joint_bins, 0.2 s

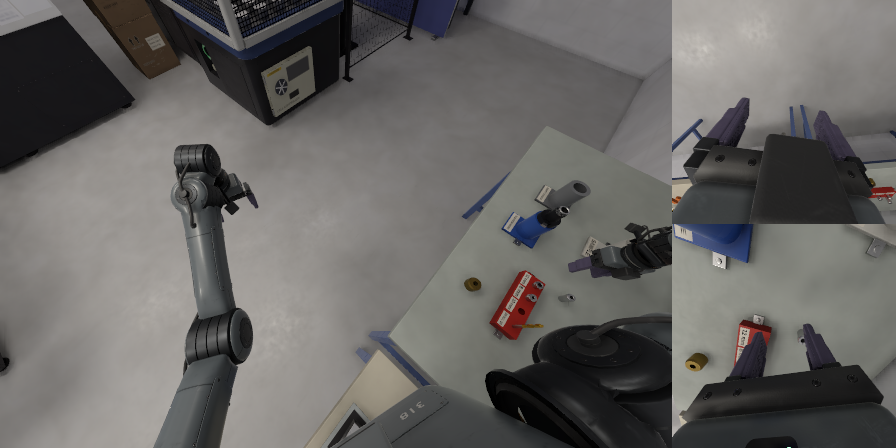R joints 22 114 -101 83 -13 29 -59, 23 -777 129, 0 0 -100, -67 -74 0, 53. L joints 46 -12 -6 64 -11 -112 23, 636 86 221, 0 0 -100, 0 -100 0, 94. Torso joints 550. Camera 215 -28 802, 38 -19 -90, -45 -89 0

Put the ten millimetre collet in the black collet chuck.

127 117 95 127 165 120 97 143 128 128 128 128 128 128 128 255 128
